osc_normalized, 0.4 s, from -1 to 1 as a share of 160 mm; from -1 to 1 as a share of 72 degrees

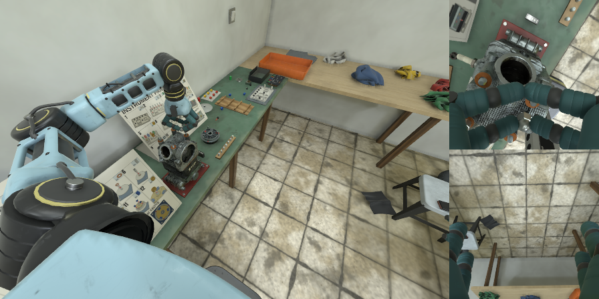R 419 -340 1137, 34 0 -94, 0 100 0, 112, tips 19 -66 131, 19 66 131, -19 66 131, -19 -66 131. L 440 418 1047, 0 0 -100, 44 -90 0, 0, tips 19 7 108, 19 -7 108, -19 -12 109, -19 13 109. Base. Head 31 49. Camera 120 41 1465, 56 34 -75, 52 -85 0

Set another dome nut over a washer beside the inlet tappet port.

[0.000, 0.000, 0.000, 0.000, 0.000, 0.000, -1.00, 0.000, 0.000, 0.000, 0.000, 0.000, 0.000, 0.000, 0.000, 0.000, 0.000, 0.000, 0.000, 0.023, -0.028, -0.010, 0.004, -0.003, 0.055, 1.00, 0.000, 0.000, 0.000, 0.000, 0.000, 0.000, 0.000, 0.000, 0.000, 0.000, 0.000, 0.000, 0.000, 0.000, 0.000, 0.000, 0.000]
